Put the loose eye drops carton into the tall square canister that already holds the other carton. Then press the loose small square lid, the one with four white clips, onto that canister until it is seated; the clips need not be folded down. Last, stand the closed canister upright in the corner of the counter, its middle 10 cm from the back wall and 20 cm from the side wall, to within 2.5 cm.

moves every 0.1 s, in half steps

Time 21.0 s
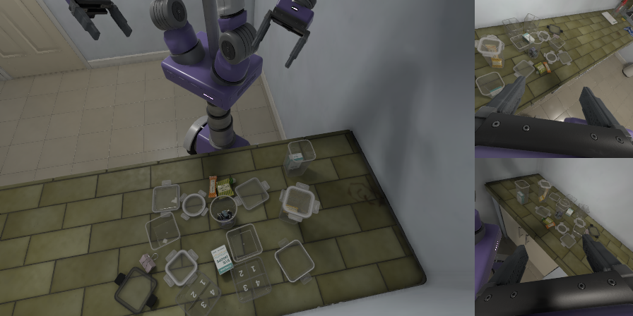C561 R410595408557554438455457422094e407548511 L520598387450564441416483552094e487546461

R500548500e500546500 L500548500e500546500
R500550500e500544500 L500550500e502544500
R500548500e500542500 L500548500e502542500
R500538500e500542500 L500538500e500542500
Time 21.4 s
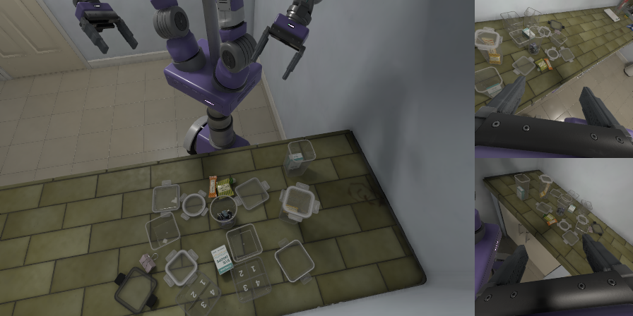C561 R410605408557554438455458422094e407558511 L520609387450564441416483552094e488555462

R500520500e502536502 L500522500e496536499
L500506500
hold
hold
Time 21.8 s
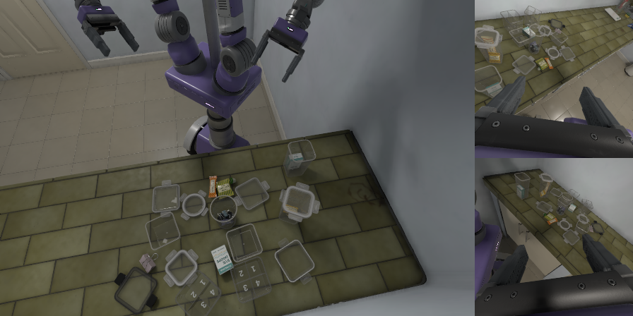C561 R410606408557554438455457422094e407562512 L520610387450564441416483552094e487560461

hold
L499502496500500500483
R500502500 L497504471496494497500
L492508440495488495500
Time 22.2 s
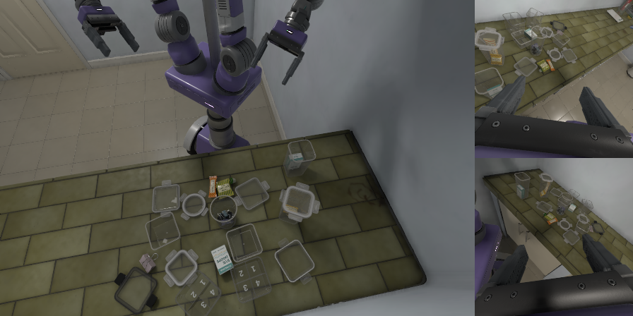C561 R410606408557554438455457422094e407562512 L520611383453563439415485550089e487560461

L489512403491482492500
L485514378488478490500
L485514365486474489500
L485514363484472487500e511490461
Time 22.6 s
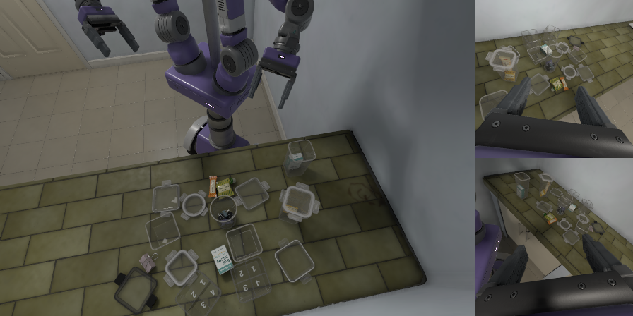C561 R410606408557554438455457422094e407562512 L517613358468561427407495537077e488559456

L483518363484472487500e518490452
L481520363486472487500e532490447
L479524366488472490500e545492437
L477524374490472490500
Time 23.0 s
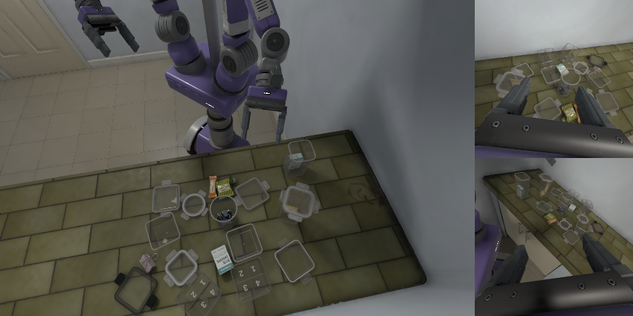C561 R410606408557554438455457422094e407562512 L512618329488556418402505518077e495556444

L482520407493478493500
L486514441495486495500
L490512462498490498500e560506470
L490512464498490498500e569510467
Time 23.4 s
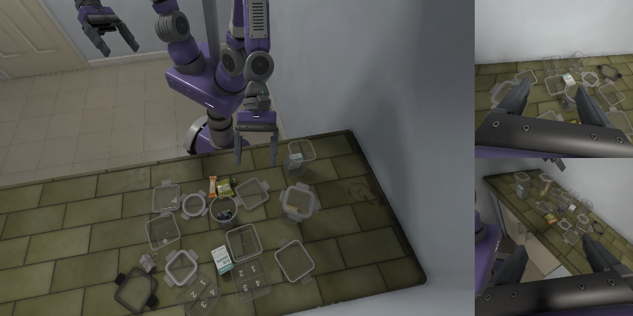C561 R410606408557554438455457422094e407562512 L509622317498554416401509507077e507557434

L489510459499490496500e556512461
L487508457496490497500
L480522442499486496500
L469538411499478494500
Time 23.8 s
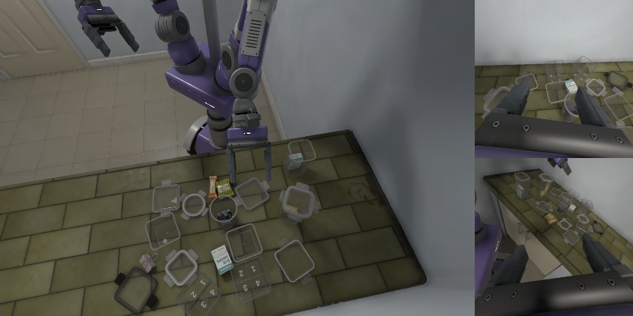C561 R410606408557554438455457422094e407562512 L506626306508553416401512498077e517560423

L458554393503470496500
L452564392504466499500
L441568405506462501500
L433572417507458505500
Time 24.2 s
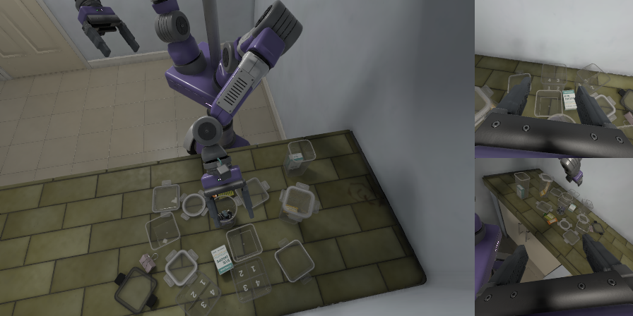C561 R410606408557554438455457422094e407562512 L495639284529557423405513473077e523579389

L427576430508454512500
L422580446509452516500
L425582463509454518500
L435584475507458517500
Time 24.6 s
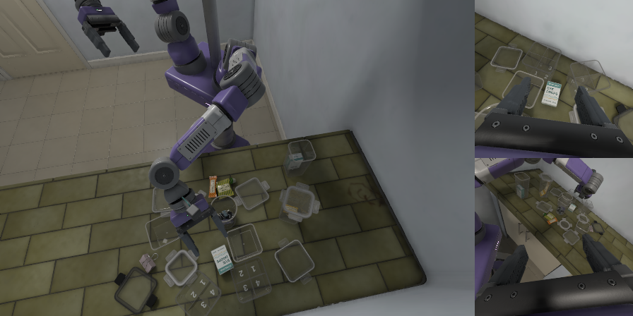C561 R410606408557554438455458422094e407562512 L479657274545567441418505443077e502603367

L451586479507464516500
L474586487504478511500
L497582495501490506500
L510564500
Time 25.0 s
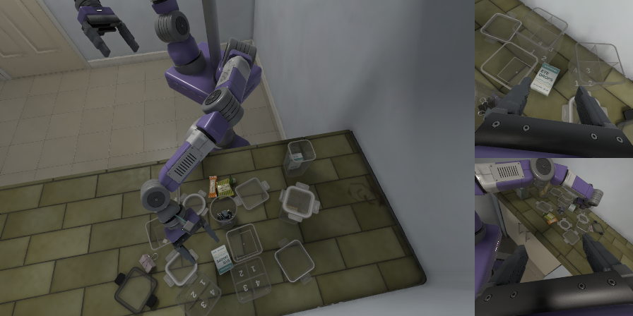C561 R410606408557554438455458422094e407562512 L474674272549571450427502432077e488620362

L510544502
L506522501
hold
hold
hold
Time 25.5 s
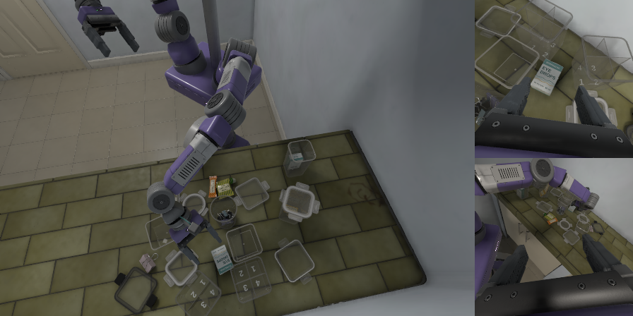C561 R410606408557554438455458422094e407562512 L475679272549571449427502432077e489622362

L506518499
L514538500500502500500
L520552501498504500500
L520550499
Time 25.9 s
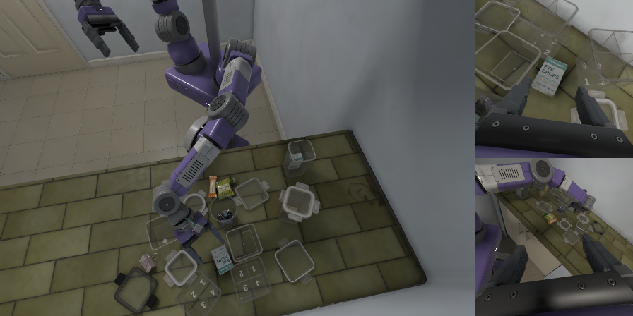C561 R410606408557554438455458422094e407562512 L478685272548571448426501433077e492624361

L519542495
L516532491
L515522486
L512518488
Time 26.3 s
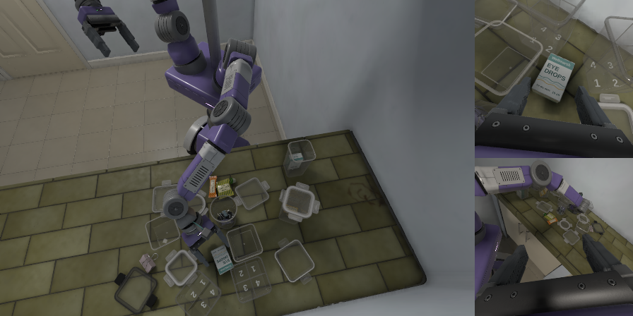C561 R410606408557554438455458422094e407562512 L481693270548571448425501433077e493628360

L507510493
hold
L500500500
L500500500500502500468
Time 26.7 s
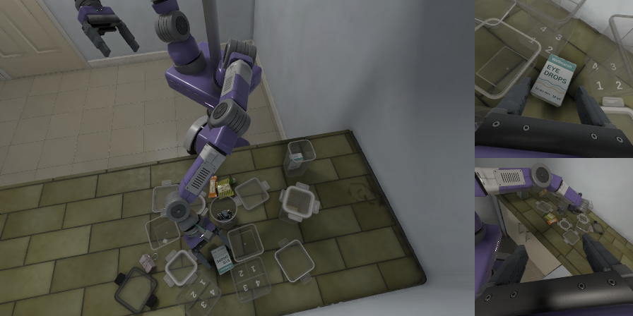C561 R410606408557554438455458422094e407562512 L482694269548571448425501433077e493630360

hold
hold
hold
hold
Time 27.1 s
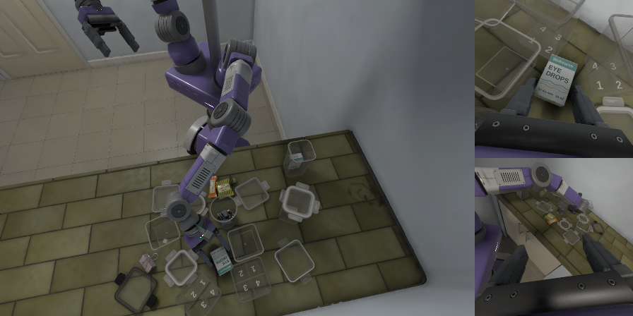C561 R410606408557554438455458422094e407562512 L482694269547571448425501434056e493629360

hold
hold
hold
hold
L500500500500500500496
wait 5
L491484507
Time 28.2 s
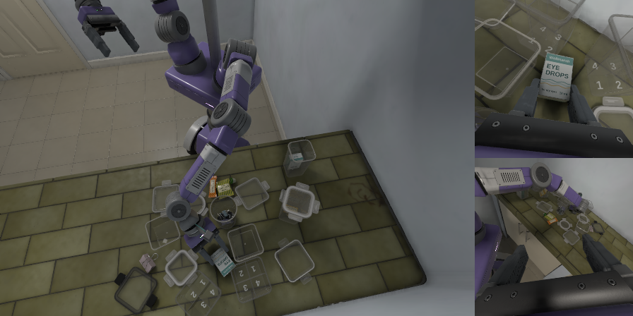C561 R410606408557554438455458422094e407562512 L482694269547571448425501434049e493629360

L483464513
L478438508
L480422501
L479404494
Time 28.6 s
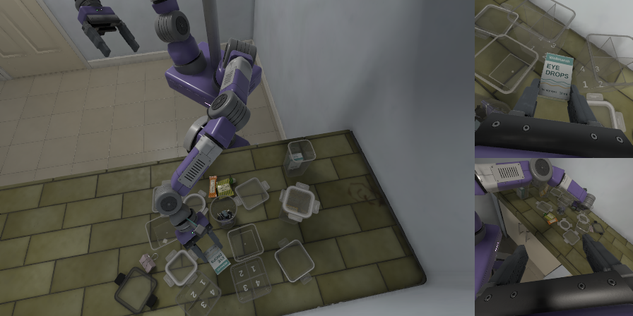C561 R410606408557554438455458422094e407562512 L478680271547571448425501434049e493623361

L481394495498504500500
L487388494488518500500
R502500498498498500460 L495388491475534502500e577412526
R520498481493494503460 L504402490469546503500
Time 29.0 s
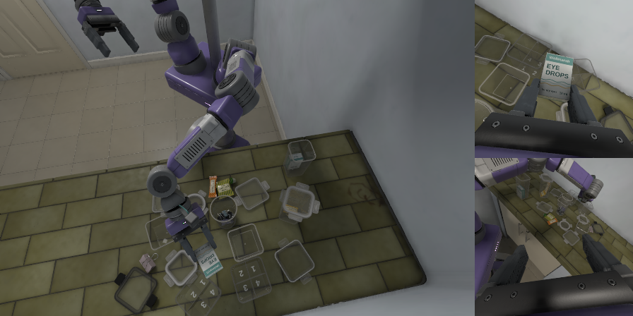C561 R410606407558553438455457422094e407562511 L476656269537564432415494448049e499608365

R540498458486486508460 L503418494467552502500
R562498434478476512500 L504426503471556503500
R578498416469470515468 L507424517475558504500
R587496408467468517500 L513420541481560505500
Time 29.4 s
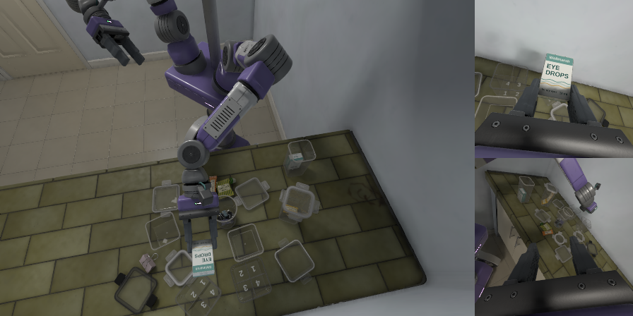C561 R424606392564548440475440424054e403561501 L477640271503548412402485489049e518591376

R586496411467470517500 L518424558487558502500
R564498434474476512500 L515446555496542501500
R540500456483484507500 L509468542502526500500
R526498468489490506500 L507480532502518500500
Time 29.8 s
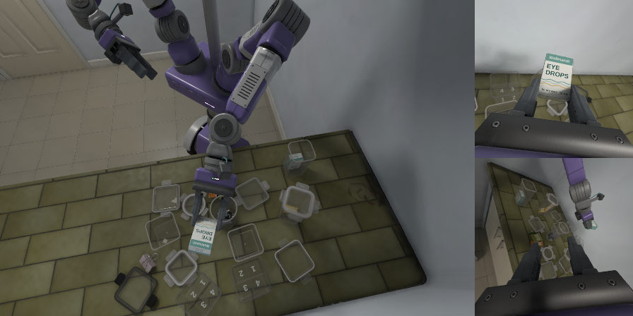C561 R437606379570544444492427433047e401561486 L480629282478545414403484517049e527578393

R525498472489490506500 L509480530502516500500
R527498472489490506500 L511480532502516500500
R527500470489490504500 L509482532504518499500
R528500470489490504500 L509484532504518501500e463464540
